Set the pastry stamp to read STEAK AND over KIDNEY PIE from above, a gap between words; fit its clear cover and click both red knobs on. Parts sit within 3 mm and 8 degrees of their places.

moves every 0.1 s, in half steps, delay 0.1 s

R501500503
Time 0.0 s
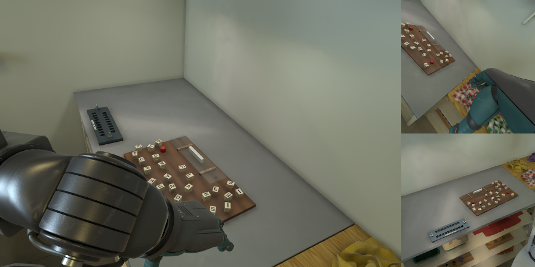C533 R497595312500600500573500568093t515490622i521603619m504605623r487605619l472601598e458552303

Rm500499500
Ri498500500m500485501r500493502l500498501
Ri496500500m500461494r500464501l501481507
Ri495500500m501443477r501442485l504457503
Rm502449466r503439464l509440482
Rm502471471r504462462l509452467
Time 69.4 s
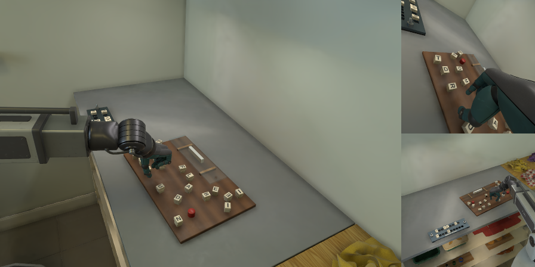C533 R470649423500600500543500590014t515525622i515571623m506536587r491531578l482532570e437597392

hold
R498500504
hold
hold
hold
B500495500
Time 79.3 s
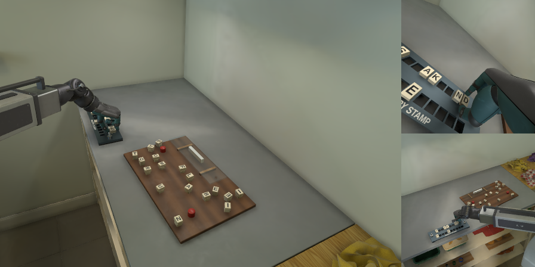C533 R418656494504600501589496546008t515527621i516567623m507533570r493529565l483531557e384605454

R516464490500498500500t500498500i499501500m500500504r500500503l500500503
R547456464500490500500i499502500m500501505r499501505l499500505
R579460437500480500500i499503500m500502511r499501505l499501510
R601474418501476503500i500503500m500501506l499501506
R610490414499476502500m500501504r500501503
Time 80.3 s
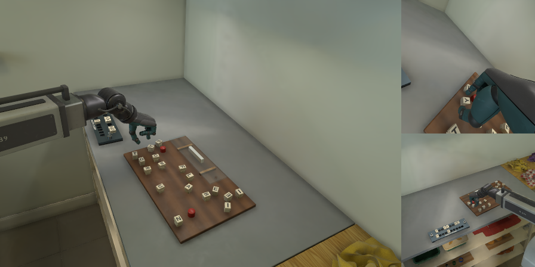C533 R458647462502600502569497572013t515525621i515570623m506536585r492531576l482532567e419596423

R610500412497474501500r500500502l501500503
R610502412497474501500
R612500413498474499500
R610500412498474499500l500500501
R610500414497474501500
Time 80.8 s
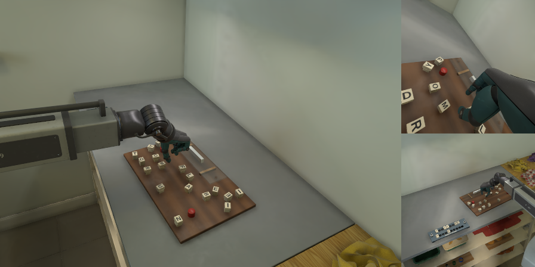C533 R487646439501600502550498586013t515525622i515570623m506536587r492531579l482532570e450596403

R610502414497474501500
R609502415498474499500
R598502424498476499500
R586504431497480501500
R559510452497486501500
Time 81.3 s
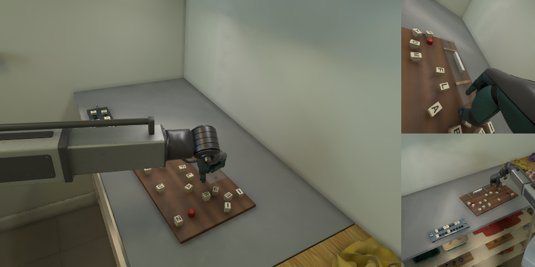C533 R514647416500600501529499596013t515525622i515570623m506536587r492531579l482532570e482596384

R534512474
R513508491500498500500
hold
R500500500
R502500501498500499500
hold
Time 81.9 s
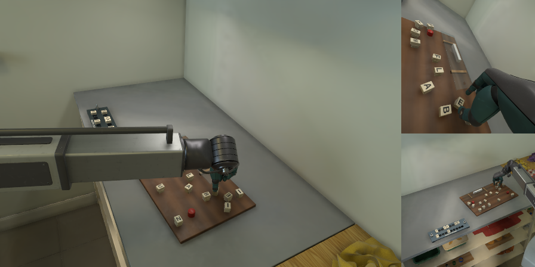C533 R520649411500600500524500597013t515525622i515570623m506536587r492531579l482532570e493598378

hold
R499500502
hold
R498500504
R498500504
hold
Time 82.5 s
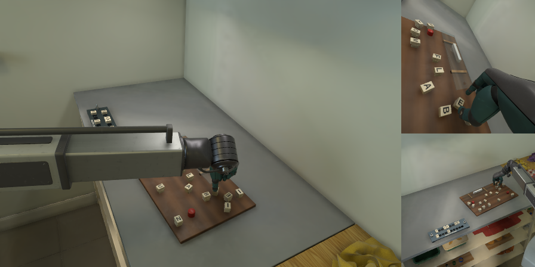C533 R520649411500600500524500597013t515525622i515570623m506536587r492531579l482532570e493598379

hold
R500512500
R500522500
R500526500
R500526500
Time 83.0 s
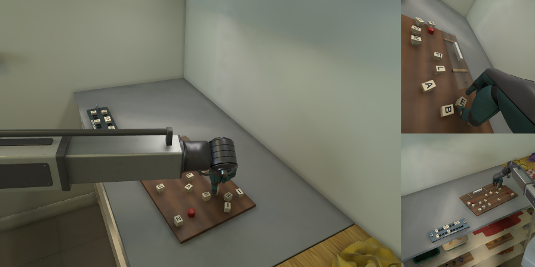C533 R520651411500600500524500597013t515525622i515570623m506536587r492531579l482532570e492600379

R502518501
hold
hold
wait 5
Rt500504500i500494500
Rt500506500i500492499
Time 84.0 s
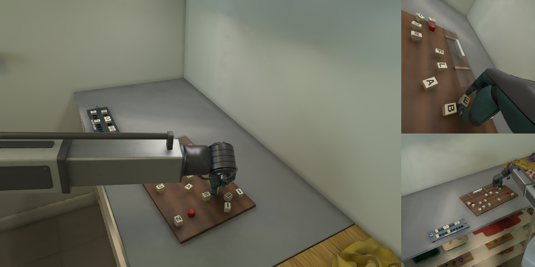C533 R520654411500600500524500597013t515525622i515570623m506536587r492531579l482532570e493603379

Rt500506500
Rt500505500i501495500
Rt500504498m500500499r500500499
Rt501510496i501491498m501499497r500499496l501500498
Rt502515494i502486496m501498496l501499496
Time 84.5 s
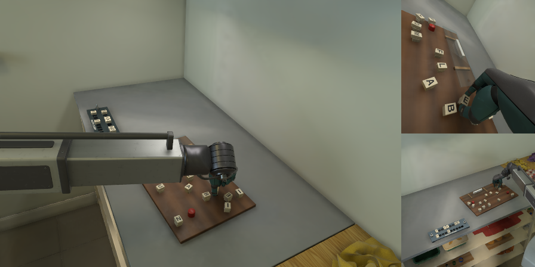C533 R520654411500600500524500597006t515529622i516564623m506536586r492531578l482532570e493603379

Ri502485496m500498496r500499496l502499496
R500490500m500498496r500499496l502499496
R502472501m500498496r500499496l501500496
R488458517500504500500m500499496r500499496l501499496
R462452544500510500500m500499496r500499496l501499496
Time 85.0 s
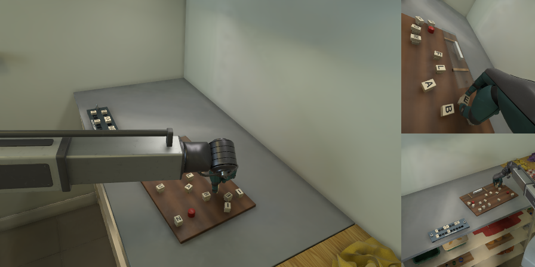C533 R520650411500600500524500597003t515531621i516564622m507533580r492530573l483531563e493600379

R435458570500516500500m500499496r500499496l501500496
R416476587500520500500m500499496r500499496l500500497
R406490596500522500500m500499496r500499496
R402498594500524500500m500499496r500500496l500500498
R399500592500524500500
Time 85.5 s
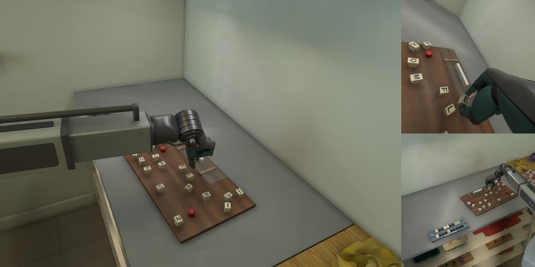C533 R500643432500600499540501592002t515531621i516564622m507532574r492528567l483530558e472593394

R399500588502524501500m500500497r500500497l500501499
R398500585502524501500
R396500580500522500500
R393500577500522500500m500501498r500501498
R388500577502524501500
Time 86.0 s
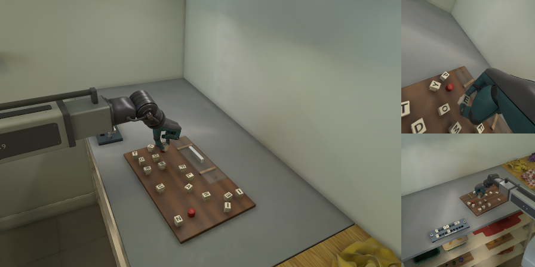C533 R473643454500600499559500581002t515531621i516564622m507532571r492528565l483531556e442593414

R386500571502524501500
R385500569502524501500
R385500564500524500500
R382500563500526500500
R383500559502526501500
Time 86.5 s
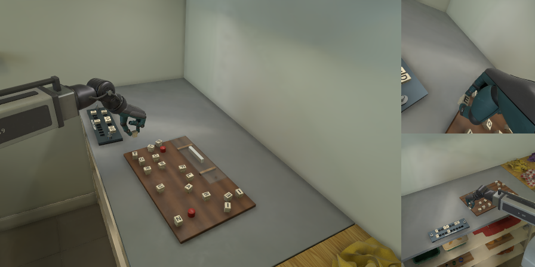C533 R439643475501600500577499564002t515531621i516564622m507533570r492529564l483531556e405593434

R380502556501526503500
R387508550501524503500
R398520541499522502500
R428528529499516502500
R463532514
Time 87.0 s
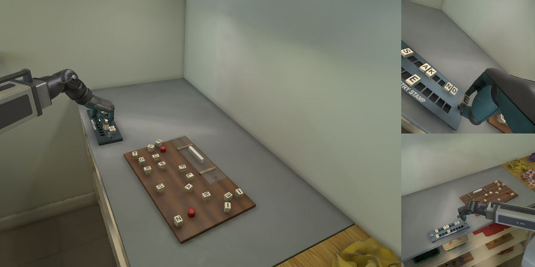C533 R412646486501600500588499548002t515531621i516564622m507533570r492529564l483531556e383595445

R492526503
hold
hold
R502500501500502500500
hold
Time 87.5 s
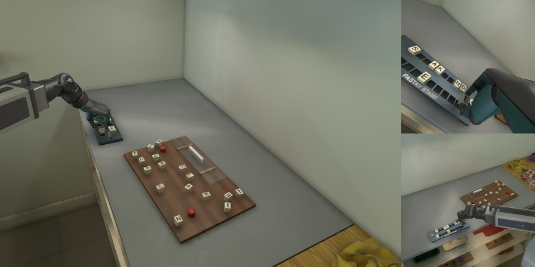C533 R409650487500600500589500546002t515531621i516564622m507533570r492529564l483531556e379599447

hold
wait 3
R505500498
hold
hold
hold
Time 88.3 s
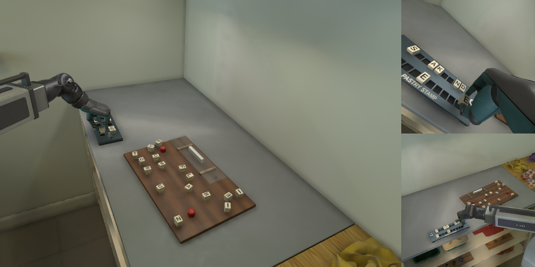C533 R410650487501600500589500545002t515531621i516564622m507533570r492529564l483531556e379599447

hold
R501504498501500498500
R499508497502500495500
R499510497
R501512498
R503512499
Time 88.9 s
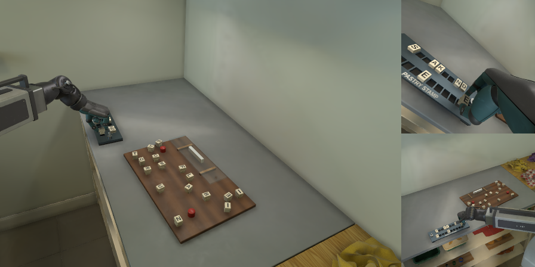C533 R409652487503600501589497545002t515531621i516564622m507533570r492529564l483531556e377600447

R503512499
R502512501
R502512501
R503510499t501513496
R503510499
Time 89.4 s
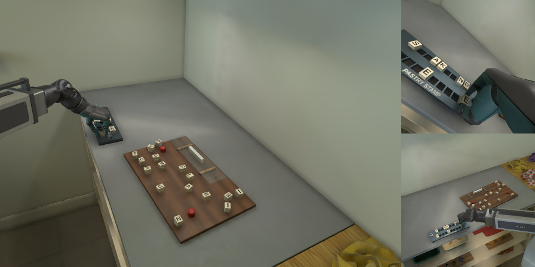C533 R409655487503600501589497545002t515531621i516564622m507533570r492529564l483531556e377603447

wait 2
R503500499
hold
Rt501509498i501490498
Rt500503499i500497499
Rt500499500i500501500r500500499
Rr500499500
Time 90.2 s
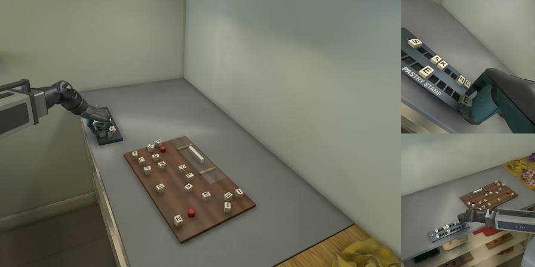C533 R409656487503600501589497545004t515530622i515564622m507533570r492529564l483531556e377604447

Rt500499500i500501500r499500500
Rr500501500
Rt500498500i500502500r500501500
Rt500498500
R504496500r500500499
R507480499i500499500
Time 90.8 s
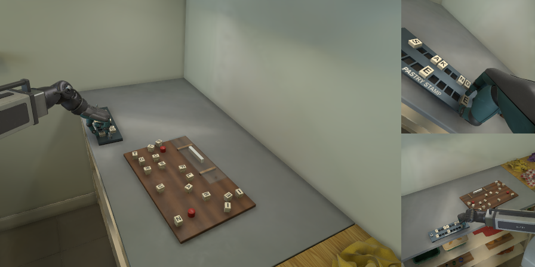C533 R409656487503600501589497545008t515527622i516567622m507533570r492529565l483531557e377604447

R518466490t501498500i500501500m500500503r500500503l500500502
R553464471500494500500t500498500m500501510r499500503l500500508
R590470451500488500500t500498500i499503500m500501507r499501510l499500510
R613484435499486502500m500502510l500500505
R618494428499486502500m500502507r499501506l500500505
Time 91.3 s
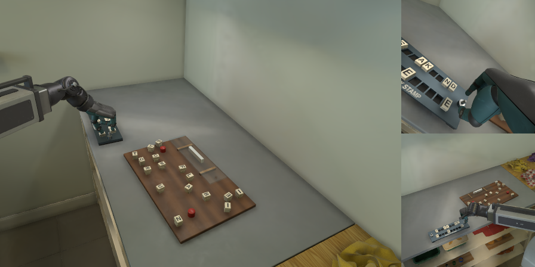C533 R419649481503600501587497549011t515525622i515568622m507533577r492529570l482531563e386598441

R617500426500484500500i500501500m499502507r500501503l500500504
R617500421500484500500m499501503r500501503l500501505
R614500418500486500500m500501503l500501502
R611500416500486500500m500501502l500501502
R610502414498486499500l500501502
